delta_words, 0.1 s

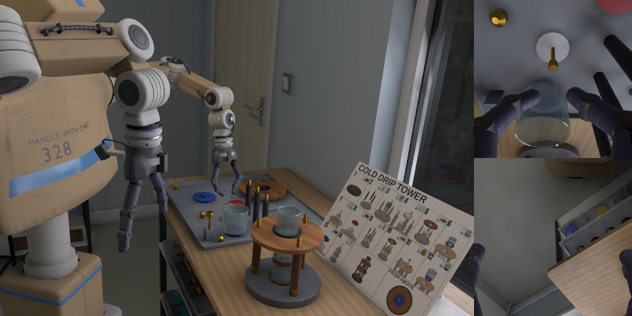R -144 367 694, 0 100 0, 28 0 96, 126, tips 0 -74 146, 0 74 147. L -3 576 1333, 13 96 -24, 88 0 48, 24, tips 0 21 146, 0 -20 147. Base. Camera 687, 2 33 95, 100 -5 0

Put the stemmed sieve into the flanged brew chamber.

R right 1 near 1 tipaway 0i500500500 L left 3 down 17 away 6 tipaway 0 open 1t500500500i500500500 B500500500
